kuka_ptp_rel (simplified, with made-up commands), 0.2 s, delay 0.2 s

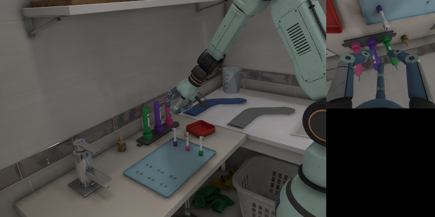R joints 15 19 117 76 23 -138, 541 -55 151, 56 21 -80, 41 76 49, 37, tips 0 -27 147, 23 13 146, -23 13 147. Torso joints 292. Base. Camera -75 696 573, 61 -69 -39, -76 -65 -6

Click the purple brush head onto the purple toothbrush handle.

PTP_REL {A1 -0.97, A2 1.01, A3 -2.85, A4 -12.32, A5 3.24, A6 -3.29}
GRIP(37.7)
